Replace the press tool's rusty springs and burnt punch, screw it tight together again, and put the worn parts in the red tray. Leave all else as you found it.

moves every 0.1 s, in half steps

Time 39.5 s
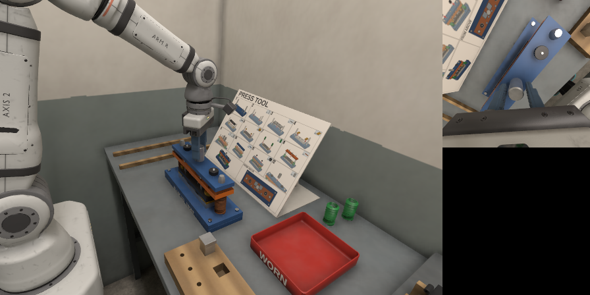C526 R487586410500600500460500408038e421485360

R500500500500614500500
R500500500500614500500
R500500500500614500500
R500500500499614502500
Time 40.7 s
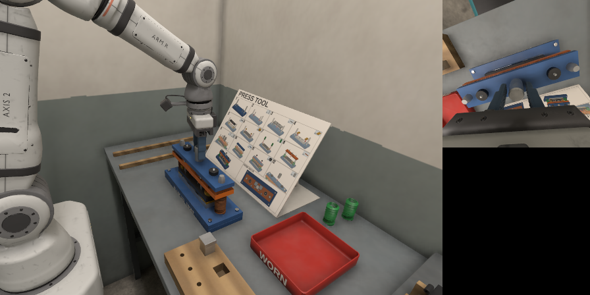C526 R487586410500600500479500598038e421485360

R500500500500614503500
R500500500499614502500
R500498500500614500500
R500498500500614500500
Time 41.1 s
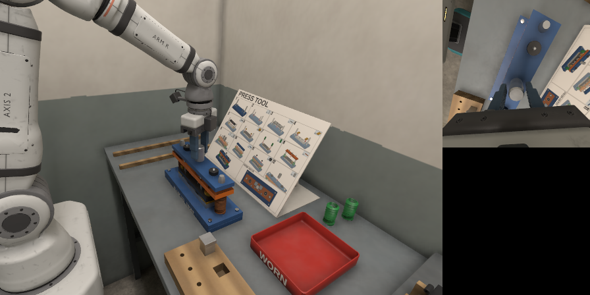C526 R487586410500600500558500581038e421485361

R500500500500614500500
R500500500500614500500
R500500500502614501500
R498500499502614501500
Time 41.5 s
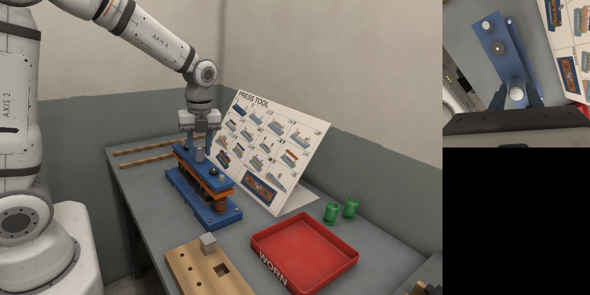C526 R487586410500600500599500511038e421485360

R500500500500614500500
R500500500500614500500
R500498500500606500500
R500500500500568500500
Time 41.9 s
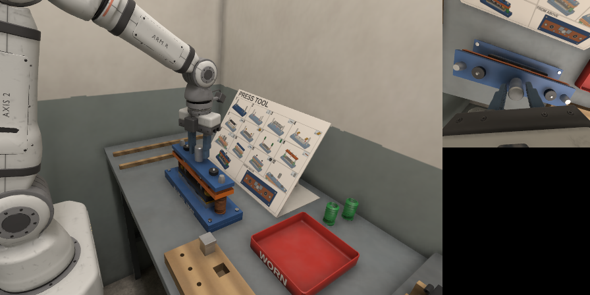C526 R487586410500600500582500443038e421485360

hold
R500500500
hold
R500498500500500500462
hold
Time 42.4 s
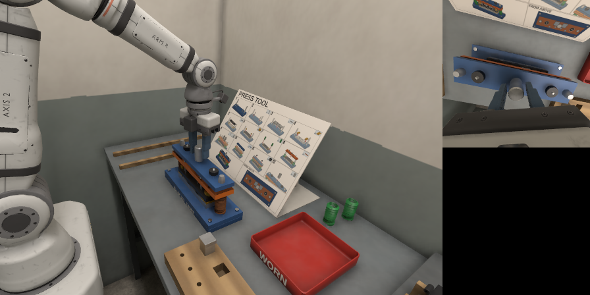C526 R487586410500600500576500435038e421485360

R500500500
hold
hold
hold
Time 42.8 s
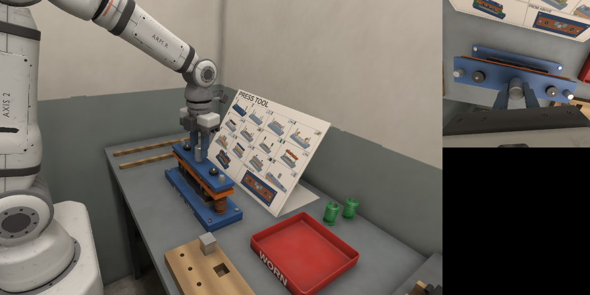C526 R487586410500600500576500434028e421485360

R500500500500492500500
R500500500500456500500
R500500500500418500500
R500500500500398500500
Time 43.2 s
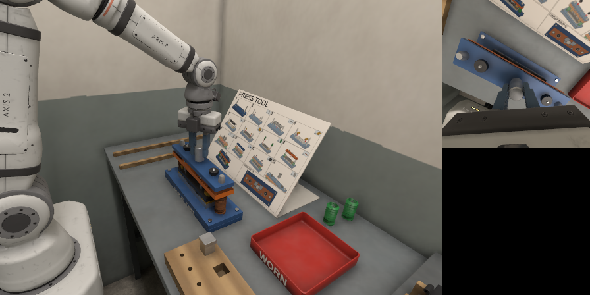C526 R487586410500600500595500469028e421485360

R500498500500394500500
R500498500500392500500
R500498500500392500500
R500498500501392498500
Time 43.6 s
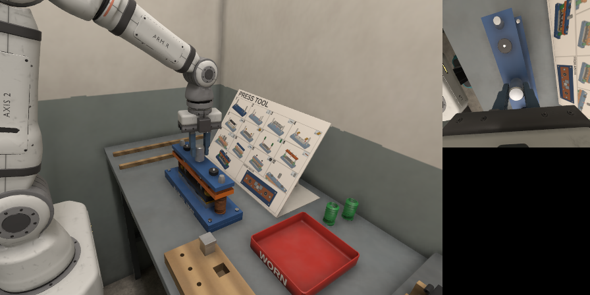C526 R487586410499600500589501546028e422485361

R500498500501392498500
R500498500500394497500
R500496500501394498500
R500496500501392498500
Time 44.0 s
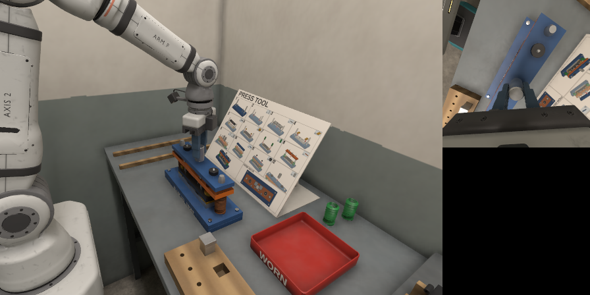C526 R487586410499600500530501595028e422485361

R500496500501392498500
R498496499501394498500
R498496499501394498500
R500496500501392498500
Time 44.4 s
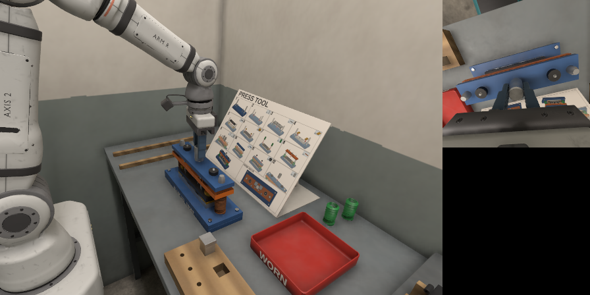C526 R487586410499600499454500589028e422485361

R500494500501392498500
R500494500501392498500
R498494499501394498500
R498494499503394500500
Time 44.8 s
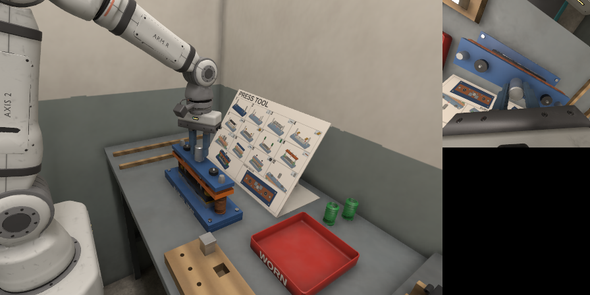C526 R487586410500600499405500530028e421485361

R498494499503400500500
R501496498500436500500
hold
R500500500500496500500
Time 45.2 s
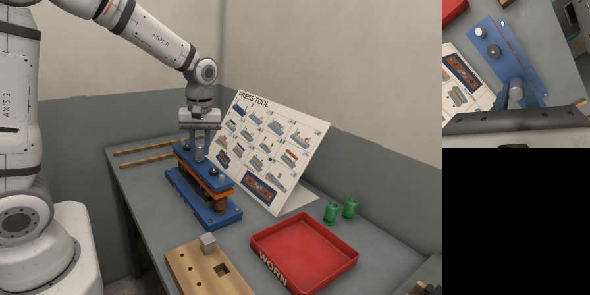C526 R487585410500600500400500492028e421485360

hold
hold
R500484500500516500500
R497470498500530500500
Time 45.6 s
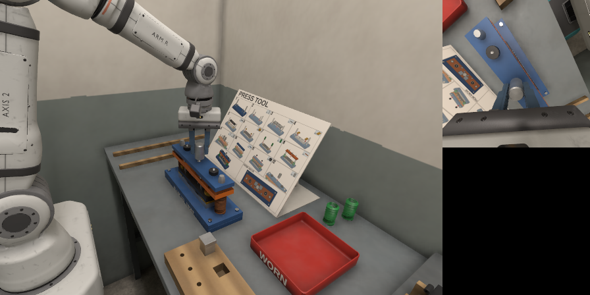C526 R487583410500600500400500500028e421485360

R484468491500534500500
R470478483500534500500
R457494473500536500500
R449508468500536500500
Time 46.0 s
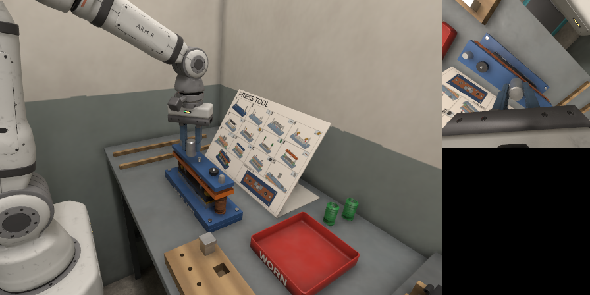C526 R482580406500600500402500522028e414484355

R448524469500534500500
R451534472499534502500
R461544476499536502500
R470552480500536500500
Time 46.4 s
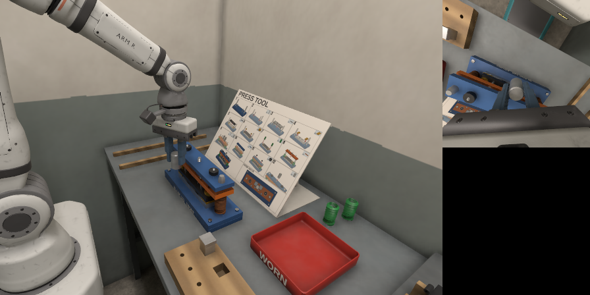C526 R471589400500600499413500550028e409483351

R476560485500534500500
R483562490502534501500
R488564493502534501500
R492564494500536500500
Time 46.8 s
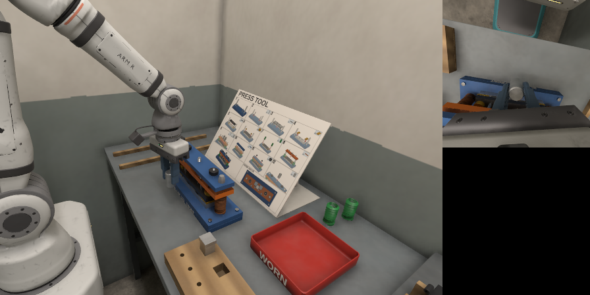C526 R468602398500600500428500570028e412483354

R494564495500536500500
R495560496500534500500
R498552499500526500500
R498542499500518500500
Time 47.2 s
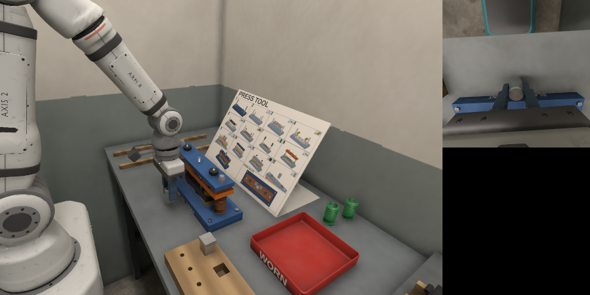C526 R467615397500600500446500584028e420485360

R500530500
R498522499
R500510500500500500500
R500502500
hold
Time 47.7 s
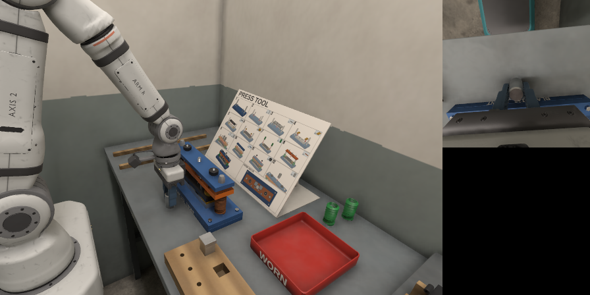C526 R467619397500600500448500585028e424486363

hold
R500502500500500500510
hold
hold
hold
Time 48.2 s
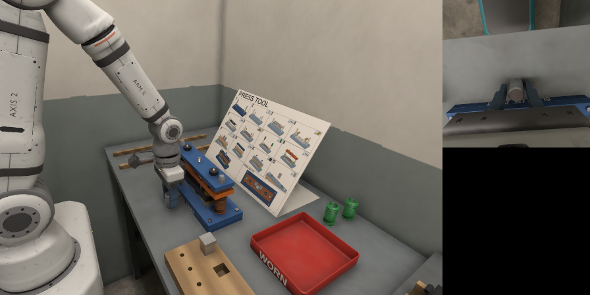C526 R467619397500600500448500585038e424486363

hold
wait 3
R500484500500516500500
R500464500500532500496
R500444500500538500500
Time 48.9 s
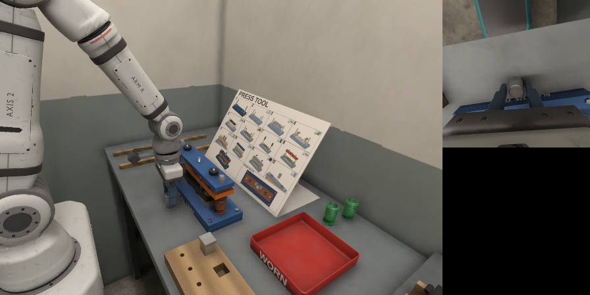C526 R467616397500600500458500591038e421485361

R503430500500538500500
R506418499500538500500
R510414497500536500500
R520414497500536500500
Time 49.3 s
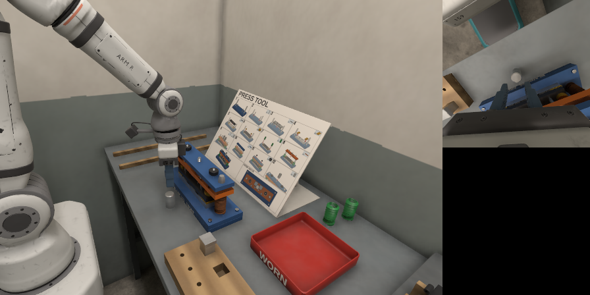C526 R468599397500600500484500599034e411483352

R530418497500538500500
R544428495500538500500
R558438493500538500500
R573454489499538502500
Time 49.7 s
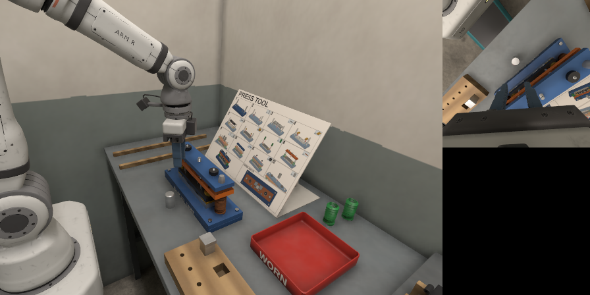C526 R477583396500600500512500599034e408483350

R580468487500536500500
R582486486500536500500
R577498487500538500500
R559518491500536500500
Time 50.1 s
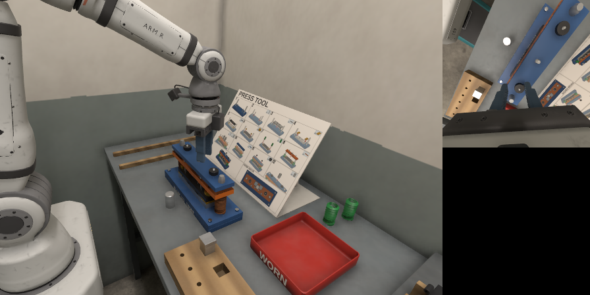C526 R493579393499600500539500592034e418484354

R534532495500530500500
R512540497500518497500
R503540500
R500532500
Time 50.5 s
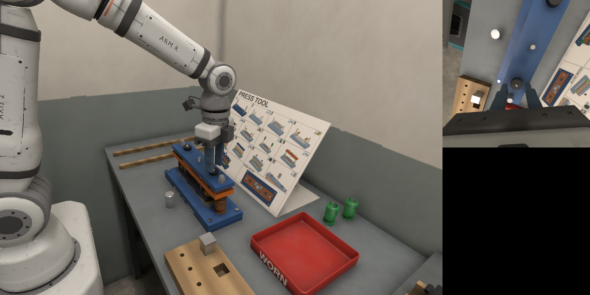C526 R498587392500600500552500585034e424485357

R500524500500500500500
R500514500
hold
hold
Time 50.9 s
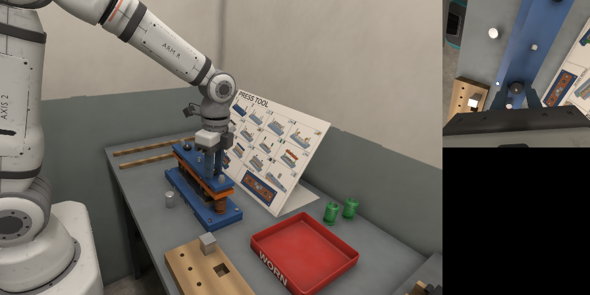C526 R498590392500600500552500585034e426486358

R498500499500500500467
hold
R500498500
hold
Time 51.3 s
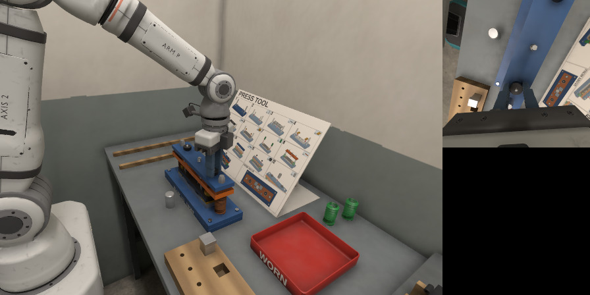C526 R498590393500600500553500585025e426486358

hold
hold
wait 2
R498498499500456500500
R498498499500412500500
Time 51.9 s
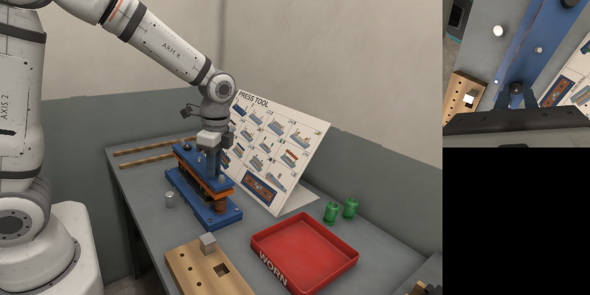C526 R498590393500600500534500594025e426486358

R498498499500394500500
R498498499500392500500
R498498499500392500500
R498498499500392500500
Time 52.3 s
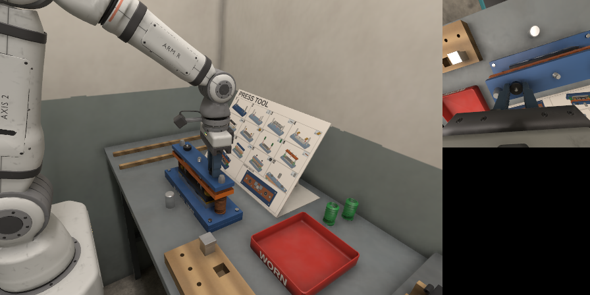C526 R498590393500600500457500591025e426486358

R500498497500392500500
R500498497498392499500
R500498497498392499500
R500498497500392497500
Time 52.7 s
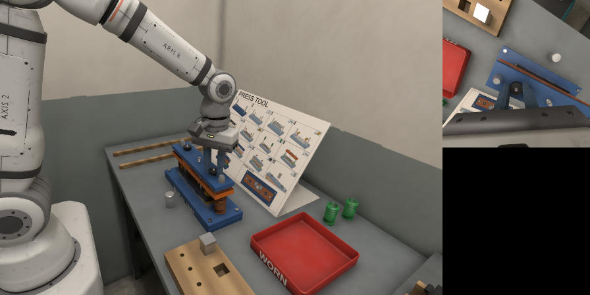C526 R498590393499600500406500534025e426486358

R500498497500392497500
R500498497498392499500
R501498498498392499500
R501498498500392497500
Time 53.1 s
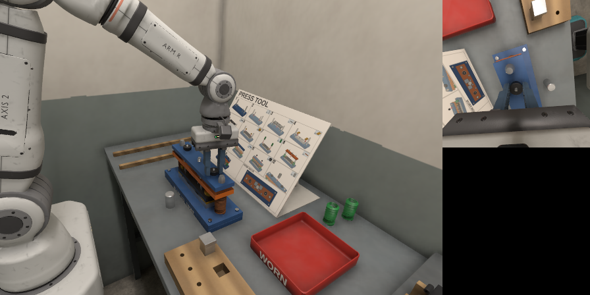C526 R498590393499600500410499457025e426486358

R501498498500392497500
R501498498500392497500
R501498498501392498500
R501498498501392498500
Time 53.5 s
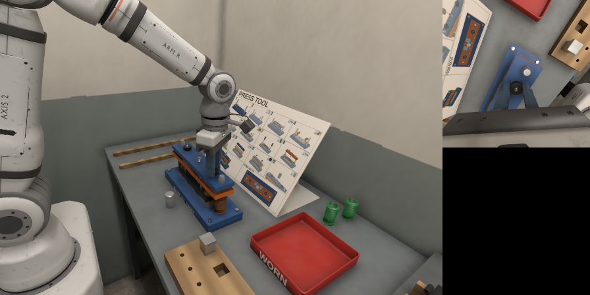C526 R498590393499600500467500406025e426486358

R501498498501392498500
R501498498501398498500
R501498498501436498500
R501498498501476498500
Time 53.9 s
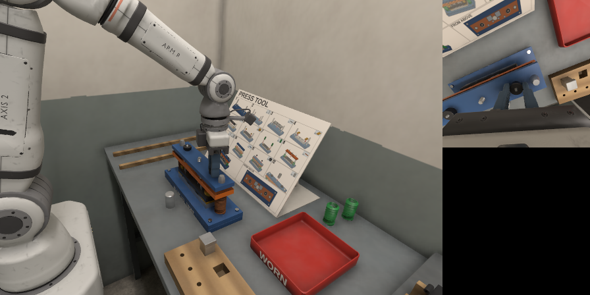C526 R498590393500600500523500403025e426486358

hold
hold
R501498498501500498510
R501498498501500498508
hold
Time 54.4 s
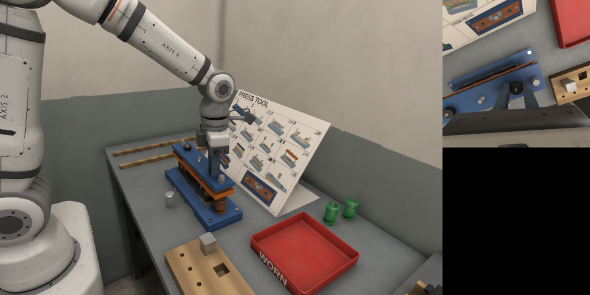C526 R498590392500600500525500403030e425486357

hold
R500500500500508500500
R500500500500546500500
R500500500500588500500
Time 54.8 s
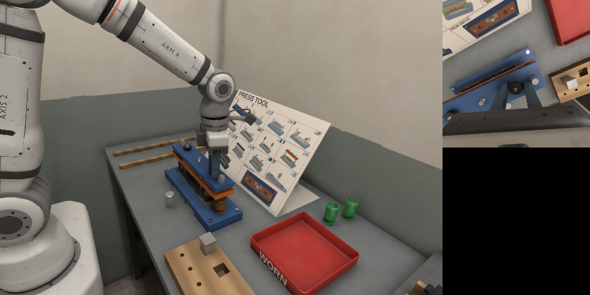C526 R498590392500600500511500401033e425486357

R500500500502610501500
R500500500502614501500
R500500500500614500500
R499500502499614502500
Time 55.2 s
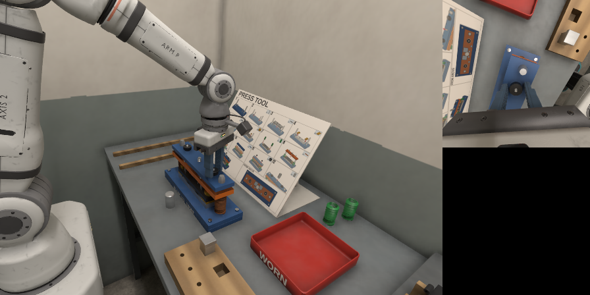C526 R498590392501600500435500424033e425486357

R500500500502614501500
R500500500502614501500
R500498500500614500500
R500500500499614502500
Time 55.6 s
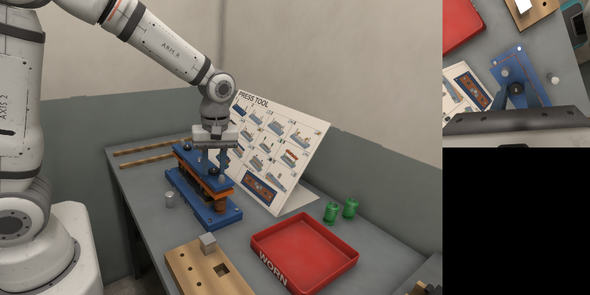C526 R498590392500600500400500497033e425486357

R500500500500614500500
R500500500500614500500
R500498500502614501500
R500500500502614501500
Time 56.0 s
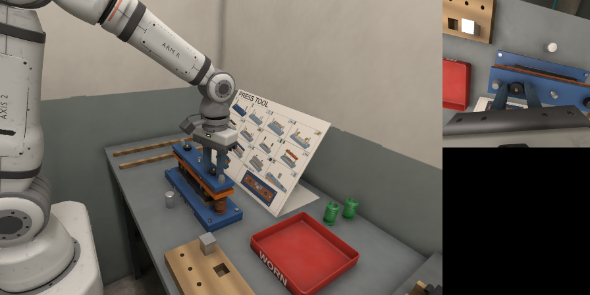C526 R498590393500600500431500573033e426486358

R500500500500614500500
R498500499500614500500
R500498500502614501500
R500498500502614501500
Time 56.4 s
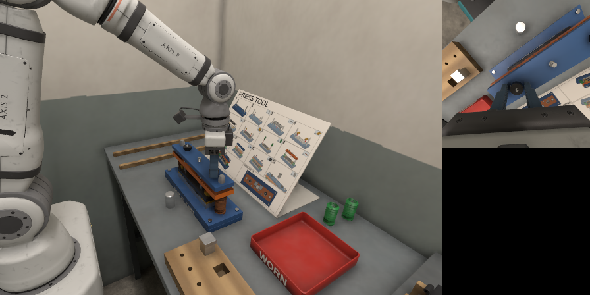C526 R498590392500600500508500600033e425486357

R500500500500614500500
R500500500500614500500
R500500500502614501500
R500500500502614501500
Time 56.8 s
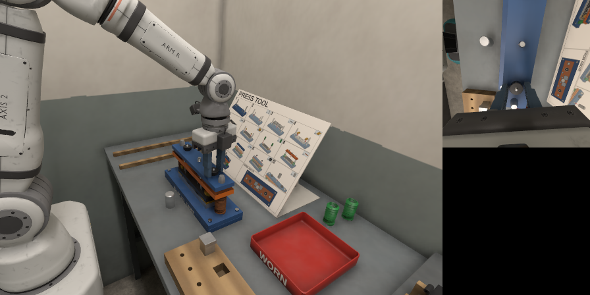C526 R498590392500600500579500561033e425486357

R500500500500614500500
R500500500500614500500
R500500500500614500500
R500500500502614501500
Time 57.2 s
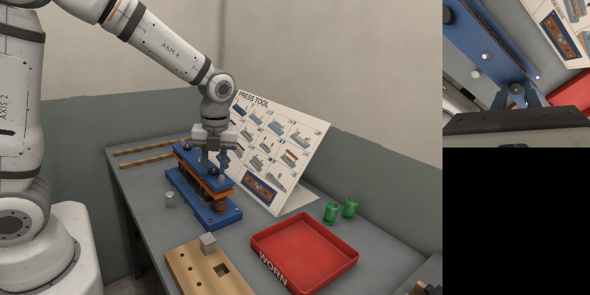C526 R498590392500600500598500482033e425486357

R500498500502614501500
R498498499500606500500
R500500500500568500500
R500500500500526500500
